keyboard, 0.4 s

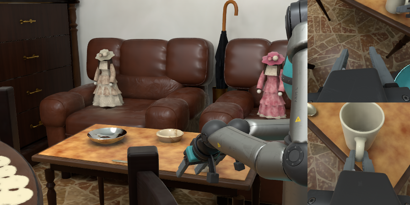R 183 508 1311, -22 69 69, 95 0 31, 14. L 86 455 1104, -23 69 68, 95 0 32, 45. Camera 1007, -1 22 98, 100 3 0

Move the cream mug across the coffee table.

R> z42
